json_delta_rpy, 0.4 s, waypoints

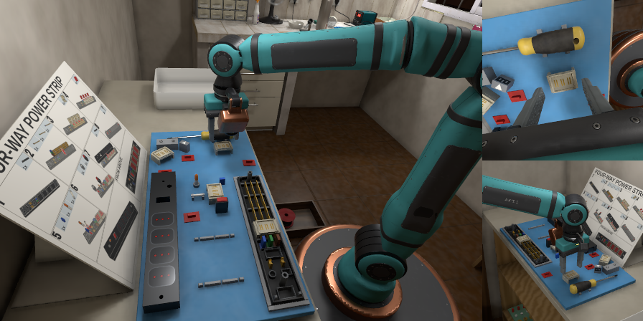R 553 -199 70, 0 0 -100, -98 -18 0, 61. Camera 601 490 514, -12 -78 -61, -99 9 9

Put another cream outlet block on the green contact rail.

{"arm": {"position": {"x": 0.4, "y": 0.0, "z": -31.6}, "rotation": {"roll": 0.1, "pitch": 0.1, "yaw": 0.0}}}
